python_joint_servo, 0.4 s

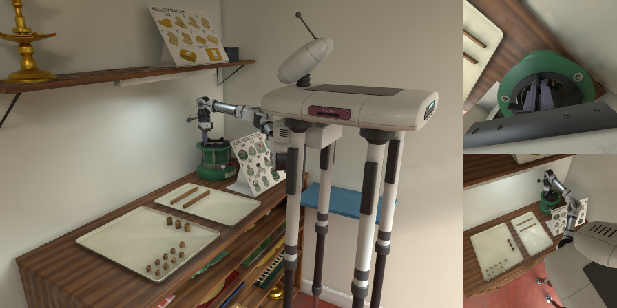R joints 49 104 -89 61 -78 98 -45, 848 -202 1066, 0 -1 -100, 84 -54 0, 6. Torso joints 664. Base. Camera -401 1225 1613, 57 -76 -31, -80 -59 -2
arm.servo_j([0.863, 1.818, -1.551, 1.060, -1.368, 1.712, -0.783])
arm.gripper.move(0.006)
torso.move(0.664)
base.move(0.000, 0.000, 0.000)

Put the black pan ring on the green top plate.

arm.servo_j([0.864, 1.818, -1.551, 1.059, -1.368, 1.712, -0.786])
arm.gripper.move(0.034)
